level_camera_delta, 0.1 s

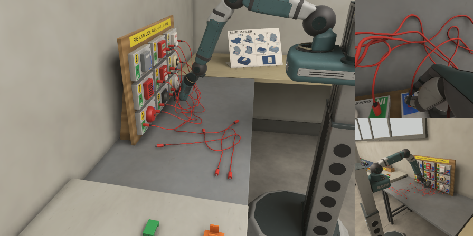R -37 564 1409, -62 35 70, -11 85 -52, 0, tips 15 36 124, 16 55 125, 6 43 73. Base. Camera 1442, -2 45 89, 100 4 0

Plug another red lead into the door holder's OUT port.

R496498503500500500501t501513495i502487494m500500497
